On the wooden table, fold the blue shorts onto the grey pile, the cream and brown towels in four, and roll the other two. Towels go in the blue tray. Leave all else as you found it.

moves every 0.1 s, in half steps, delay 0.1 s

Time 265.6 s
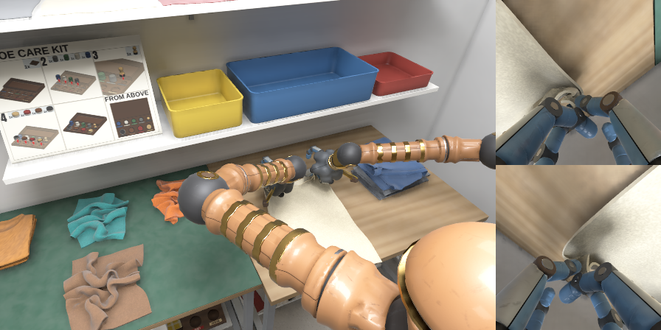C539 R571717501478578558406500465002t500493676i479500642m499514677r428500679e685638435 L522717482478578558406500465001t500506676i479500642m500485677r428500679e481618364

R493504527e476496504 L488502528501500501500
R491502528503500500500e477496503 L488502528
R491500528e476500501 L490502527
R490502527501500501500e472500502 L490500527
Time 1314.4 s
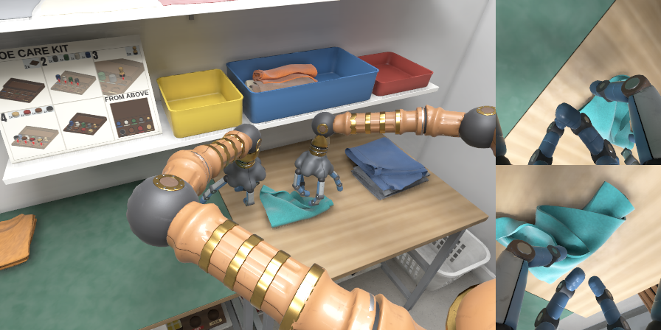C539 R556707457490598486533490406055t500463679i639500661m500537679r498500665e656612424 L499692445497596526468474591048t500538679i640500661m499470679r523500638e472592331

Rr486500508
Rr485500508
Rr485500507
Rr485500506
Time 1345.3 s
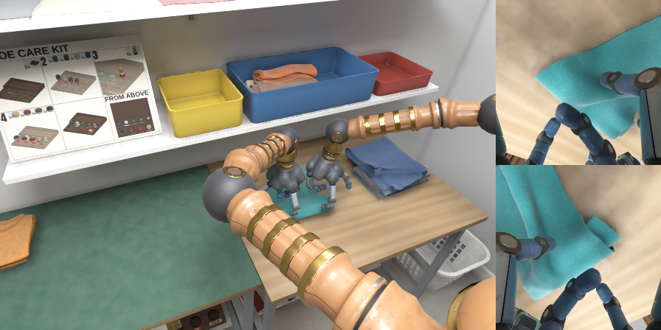C539 R567712464489599499533503406095t500443679i639500661m500558678r522500637e665603426 L537712456509599506467497594094t500557679i640500661m500443679r523500638e495610358

Le510498507
hold
hold
R501518499 L501518499
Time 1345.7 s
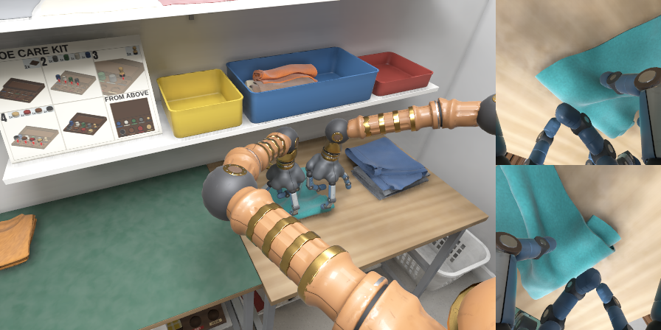C539 R567712464489599499533503406095t500443679i639500661m500558678r522500637e665603426 L537712456509599506467497594094t500557679i640500661m500443679r523500638e495609358

R501536499497500500500e477532497 L501536499
R501544499 L501544499
R501542499499500499500 L501542499
R503538497 L503538497
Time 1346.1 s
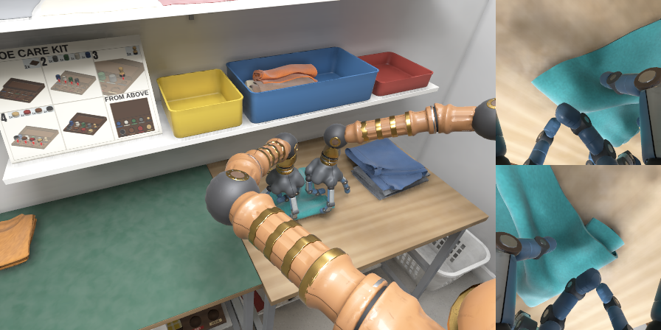C539 R567719464489599498533501406095t500443679i639500661m500558678r522500637e663607426 L537719456509599505467498594094t500557679i640500661m500443679r523500638e497613359

R501530499500500500500 L501532496e517524512
R501516496 L500518497
hold
R501498499
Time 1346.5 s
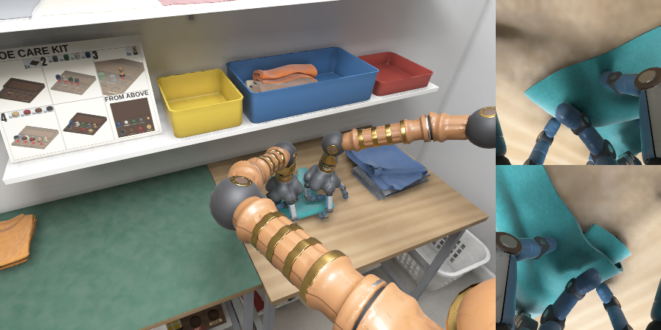C539 R567726464490599497533500406095t500443679i639500661m500558678r522500637e661613425 L537726456509599505467498594094t500557679i640500661m500443679r523500638e498617359

hold
hold
R506498500 L494498497
R513498502501500499500 L490498496499500501500
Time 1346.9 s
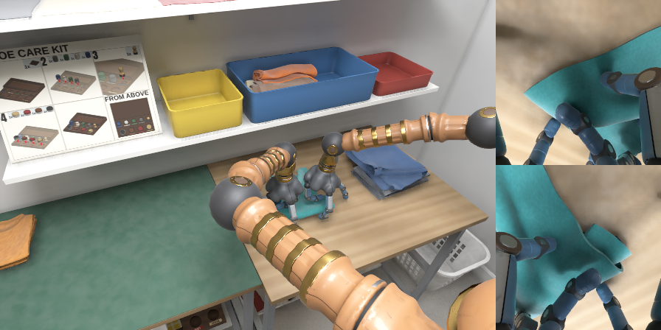C539 R567726464490599497533501406095t500443679i639500661m500558678r522500637e661613425 L537726456509599506467498594094t500557679i640500661m500443679r523500638e498617359

R514498503501500496500 L489496494499500504500
R513498502 L490496493
R513498502500500497500 L487498493500500503500
R513498502e493500498 L487498493
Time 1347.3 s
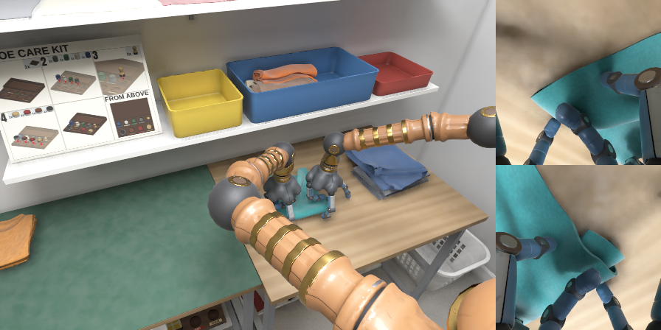C539 R570726465492600498533500406095t500443679i639500661m500558678r522500637e662612425 L534726455507600505467498594094t500557679i640500661m500443679r523500638e497617359

R506498500501500499500 L494498494499500501500
R501496499
hold
hold
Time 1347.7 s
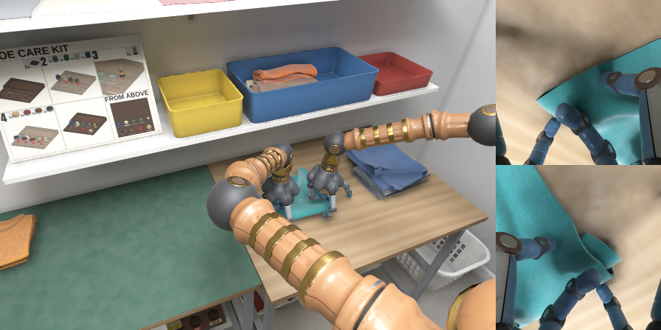C539 R571726465493600498533501406095t500443679i639500661m500558678r522500637e662611426 L533726454506600504467498594094t500557679i640500661m500443679r523500638e497617358

Lt500487500m500509501
Lt500485501m500507502
Lt500485500m500507502
Lt500488499m500509500
Lm500511499
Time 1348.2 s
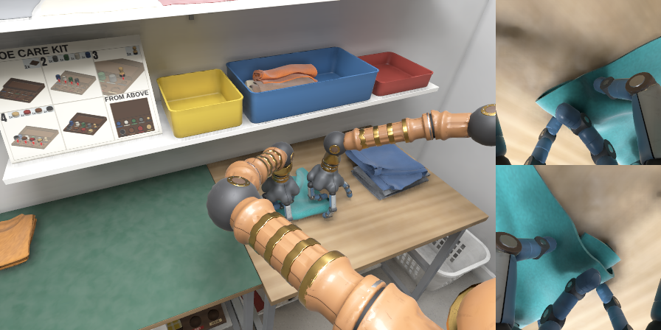C539 R571726465493600498533500406095t500443679i639500661m500558678r522500637e662611426 L533726454506600504467498594074t500543680i640500661m500450681r523500638e497617358

Lm500511499
Lm500511498
hold
Lm500504499
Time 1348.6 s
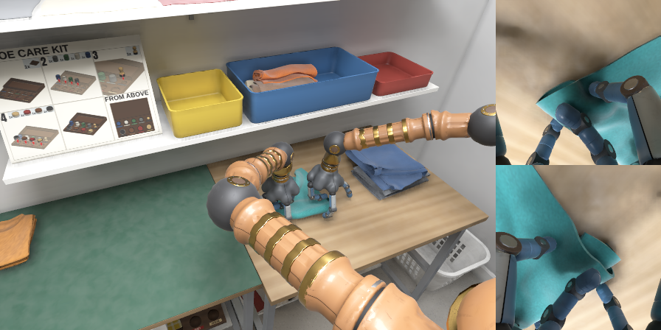C539 R571726465493600498533500406095t500443679i639500661m500558678r522500637e662611426 L533726454506600504467498594055t500536679i640500661m500462680r523500638e497617358

hold
hold
Rt500514501m500493502
hold
Rt500515500m500493502
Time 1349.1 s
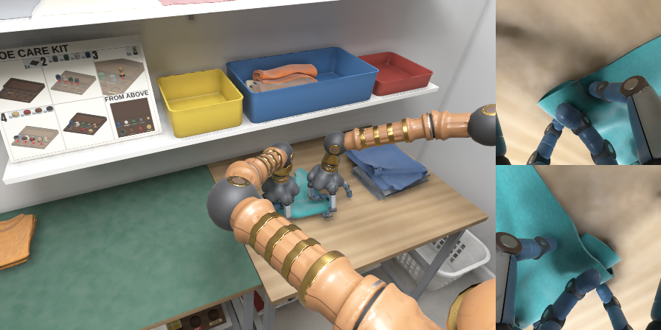C539 R571726465493600498533500406092t500445679i639500661m500557679r522500637e662611426 L533726454506600504467498594051t500536679i640500661m500465679r523500638e497617358

Rt500512499m500491500
Rm500490499
Rm500489499
Rm500489499
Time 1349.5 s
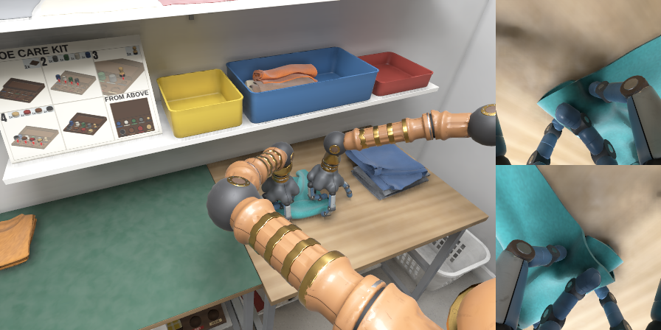C539 R571726465493600498533501406063t500463679i639500661m500546680r522500637e662611426 L533726454506600504467498594051t500535679i640500661m500465679r523500638e497617358

hold
hold
hold
Lt500490502m500507501
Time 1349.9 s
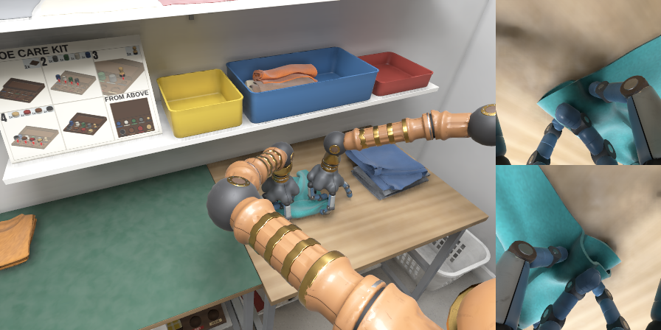C539 R571726465493600498533500406053t500464679i639500661m500537680r522500637e662611426 L533726454506600504467498594051t500535679i640500661m500465679r523500638e497617358

hold
Lt500490502m500507501
Lt500490501m500507501
Lt500487498m500507500
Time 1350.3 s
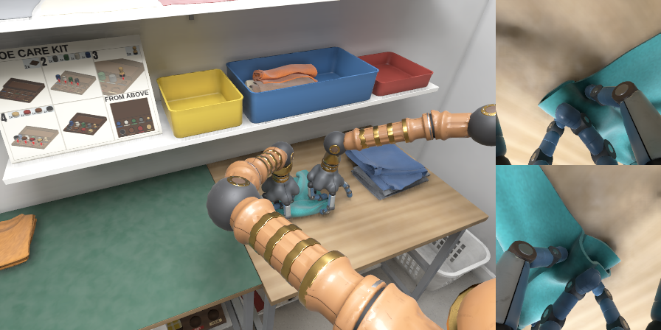C539 R571726465493600498533500406052t500464679i639500661m500536679r522500637e662611426 L533726454506600505467498594037t500527681i640500661m500470680r523500638e497617358

Lt500488497m500507500
Lm500507500
Lm500507500
Lm499507500
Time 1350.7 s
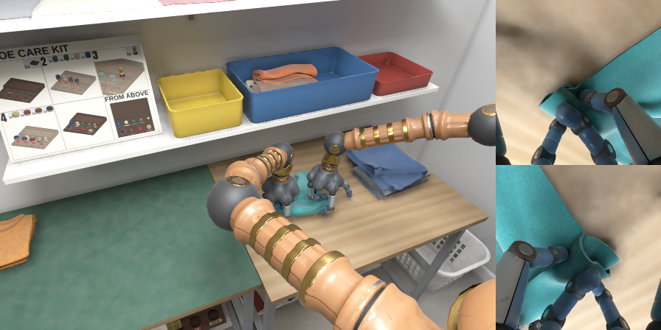C539 R571726465493600498533500406052t500464679i639500661m499536679r522500637e662611426 L533726454506600504467498594022t500516681i640500661m500475682r523500638e497617358

Lm499507499
Lm498509498
Lm498509497
Rt500508500m501494499
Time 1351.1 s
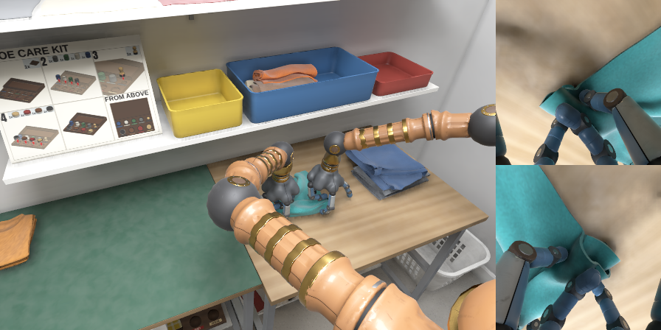C539 R571726465493600498533501406052t500464679i639500661m499536679r522500637e662611426 L533726454506600504467498594018t500516680i640500661m500479683r523500638e497617359

Rt500510502m501493501 Lm499508498
Rt500510502m501493501
Rt500510501m500493500
Rt500511499m500493500 Lm499508497
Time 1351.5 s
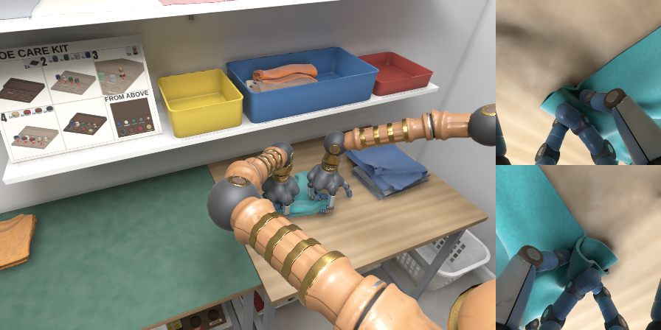C539 R571725465493600498533501406040t500473681i639500661m500532681r522500637e662611426 L533725454506600504467498594016t500516681i640500661m500481683r523500638e497617359

Rt500513497m500493500
Rm501493500 Lm498508497
Rt500507498m501493500
Lm498509497
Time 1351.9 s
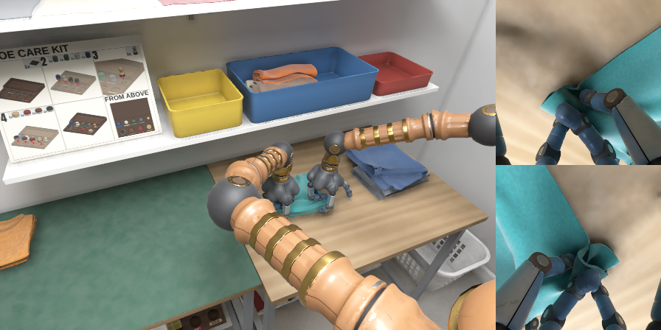C539 R571725465493600498533501406027t500483680i639500661m499530683r522500637e662611426 L533725454506600504467498594015t500516681i640500661m500482683r523500638e497617359

Rm501492499
Rm501491498
Rm501491498
Rm502489497 Lm499509497
hold
R503500500 L500498500
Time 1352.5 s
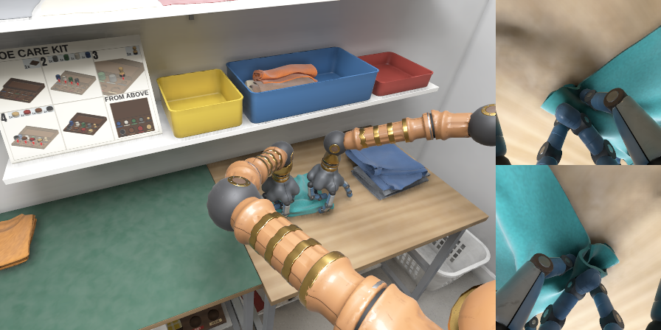C539 R571725465493600498533500406024t500483681i639500661m500527685r522500637e662611426 L533725454506600504467498594014t500517681i640500661m500484684r523500638e497617359

R503496500503500500500 L500494500
R503492500 L500492500
R503490497m501491497 L501490499
R503492497501500501500 L501490499
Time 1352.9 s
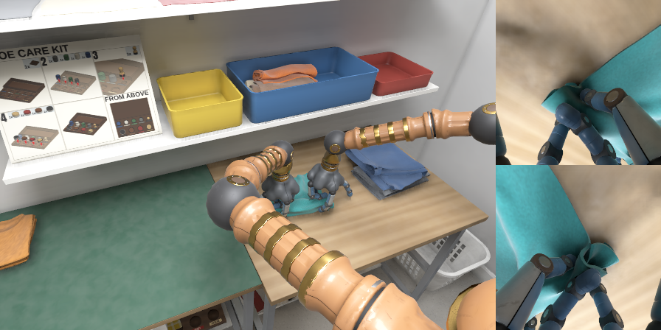C539 R571724465493600499533501406021t500484681i639500661m500526685r522500637e662610426 L533724454506600504467498594014t500517681i640500661m500484684r523500638e497616358

hold
hold
R501498499
hold
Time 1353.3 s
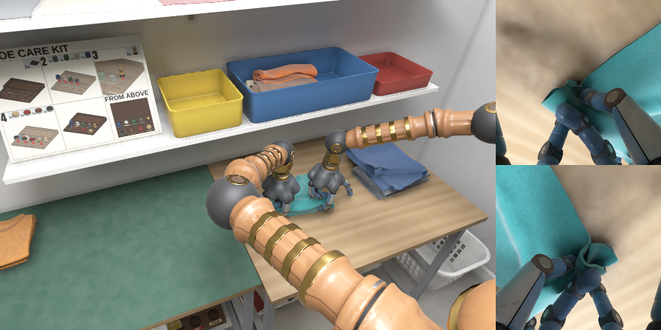C539 R571724465492600499533502406019t500485680i639500661m501524684r522500637e663609426 L533724454506600504467498594014t500517681i640500661m500484684r523500638e496616358

hold
Lt500492498m500505497
Lm500502498
hold
Lm500505497
Lm500507496
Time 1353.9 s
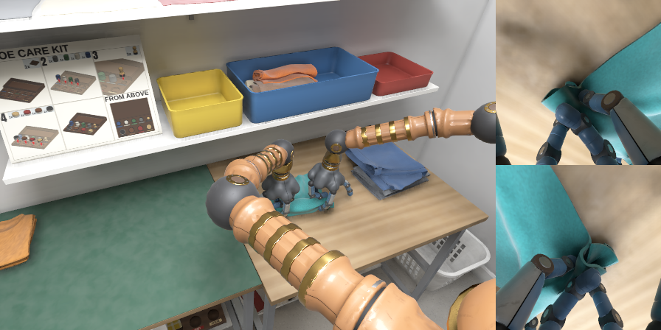C539 R571723465493600499533502406019t500485680i639500661m501524684r522500637e663609426 L533724454506600504467498594014t500514681i640500661m500481684r523500638e496616358

Lm500508496
Lm500509496
Lm500510495
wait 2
Rt500505499m500488496
Rm500487495
Rm500487495
Rm500487494
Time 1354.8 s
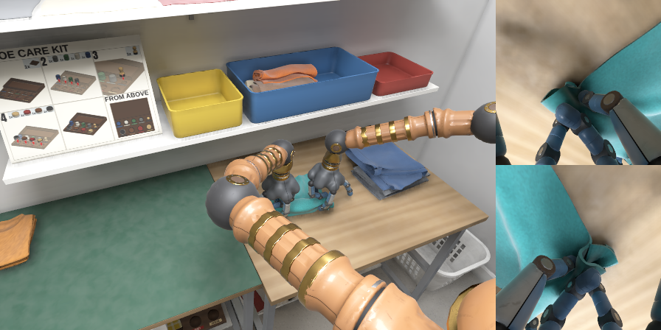C539 R571723465492600499533502406016t500486681i639500661m500522684r522500637e663609426 L533724454506600504467498594014t500514681i640500661m500481683r523500638e496616358

hold
Rm500488495
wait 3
R503482492 L503480492
R506462486 L506462483e493478498
R507454485503500500500 L506454480501500501500e489470494
R506454483 L506454480e489474491
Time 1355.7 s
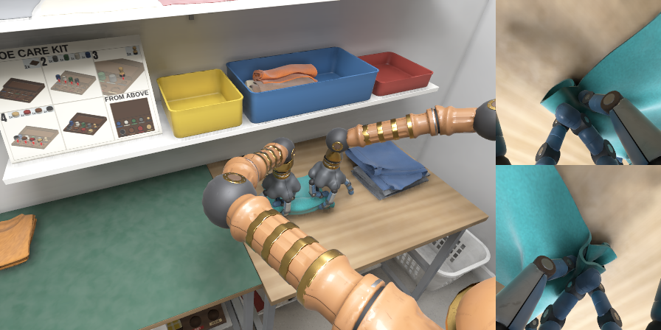C539 R571720464493600500533502406015t500486681i639500661m501521684r522500637e665606426 L534720453506600505467498594013t500514681i640500661m500481683r523500638e494612357

R504456484 L506454483e493478496
R506458483500500500500 L507456482500500500500e492480494
R510456476 L509458472e486478489
R513452465 L512454463500500500500e482472484
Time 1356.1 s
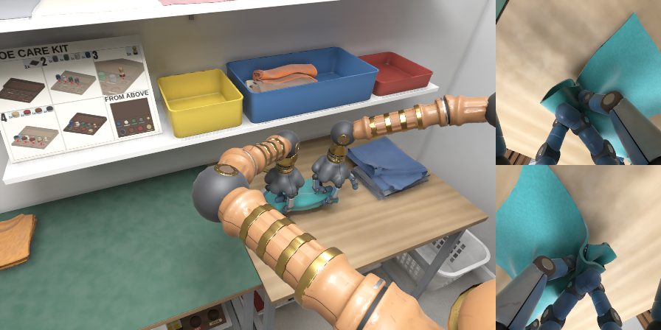C539 R572710460492600501533504406015t500486681i639500661m501521684r522500637e669599427 L535710449505600506467496594013t500514681i640500661m500481683r523500638e490605354

R515452461501500501500 L516452459
R515454461e520464497 L516452459500500500500
R513456459e516464496 L515454458
R515454461 L515456458
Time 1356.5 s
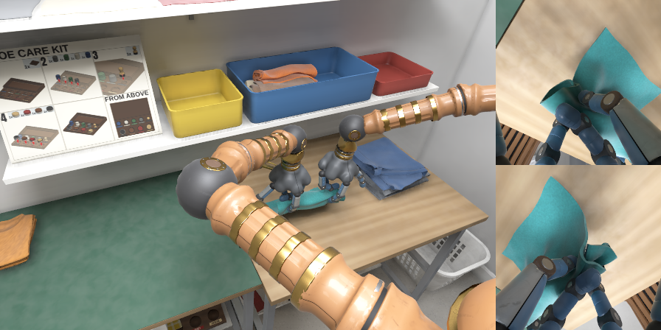C539 R575700453491600503533505406015t500486681i639500661m501521684r522500637e675589426 L538700441505600507467495594013t500514681i640500661m500481683r523500638e485597349

R515454461 L515454461500500500500e486468480
R515456461500500500500 L516456459e489470483
R515462461 L515462458e489476483
R515470458 L515470458e490482484
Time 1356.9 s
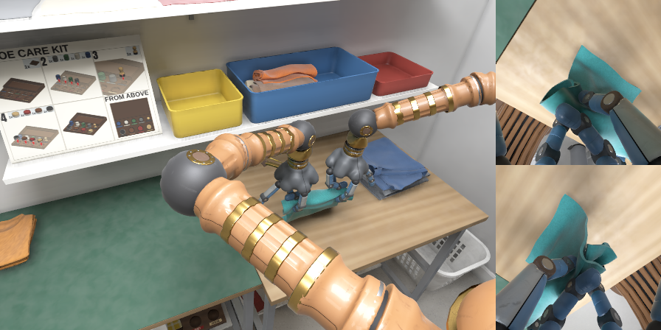C539 R578690444491600503533506406015t500486681i639500661m501521684r522500637e680580425 L541690432504600508467494594013t500514681i640500661m500481683r523500638e481589344

R515474458 L515474458e490484484
R516474459 L515474458e490484484
R515474458 L516474456e492484486
R516474456 L516474456e490482481
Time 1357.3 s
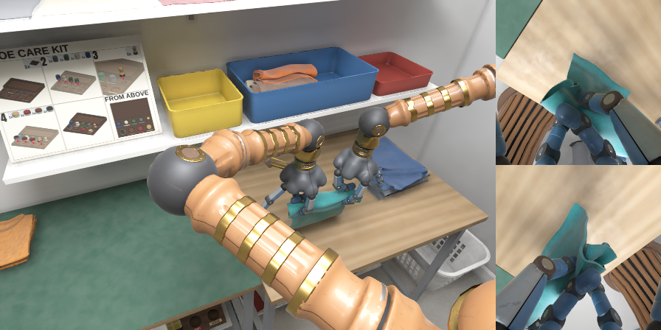C539 R581684435491600503533506406015t500486681i639500661m501520684r522500637e684573424 L544684422504600508467494594013t500514681i640500661m500481683r523500638e479583339

R516474459 L516474456e493482484
R516476459 L515474458e493484484
R515480461e514506500 L515480461e493488487
R515488461e518528507 L515488461e494492489
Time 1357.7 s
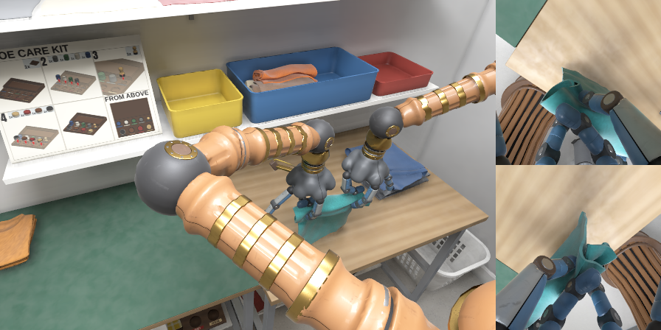C539 R585679426491600503533506406015t500486681i639500661m501520684r522500637e687567422 L547679413504600508467494594013t500514681i640500661m500481683r523500638e477578334

R513492462e514520506 L513490462e494494489
R513492465 L513492465e494498491
R509494477 L509494477e497502497
R503496492 L503496492e501500501
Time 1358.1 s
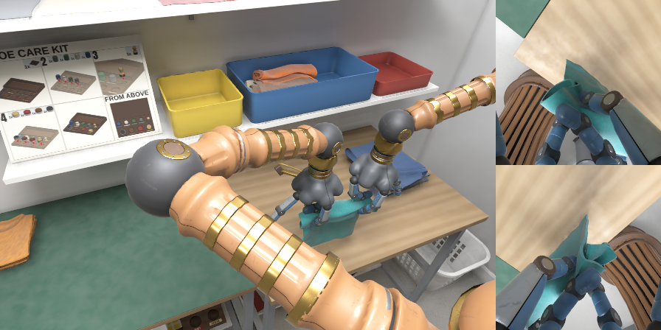C539 R588676418491600503533506406015t500486681i639500661m501520684r522500637e691569422 L550676405504600507467495594013t500514681i640500661m500481683r523500638e475575331

hold
hold
hold
hold
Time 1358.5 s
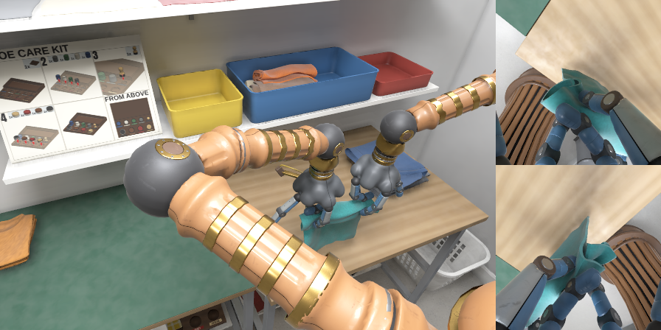C539 R588676417491600503533506406015t500486681i639500661m501520684r522500637e691569422 L550676404505600507467495594013t500514681i640500661m500481683r523500638e475574330

hold
hold
hold
hold
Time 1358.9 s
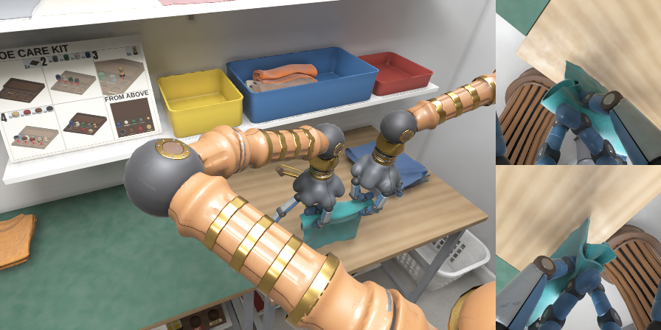C539 R588676417491600503533505406015t500486681i639500661m501520684r522500637e691569422 L550676404505600507467495594013t500514681i640500661m500481683r523500638e475574330

hold
hold
hold
hold
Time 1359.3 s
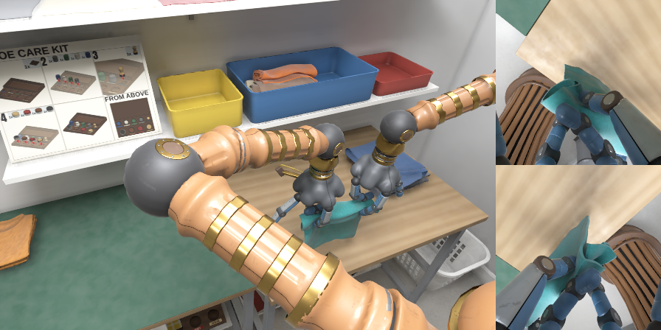C539 R588676417491600503533505406015t500486681i639500661m501520684r522500637e691569422 L550676404505600507467495594013t500514681i640500661m500481683r523500638e475574330

hold
hold
hold
hold
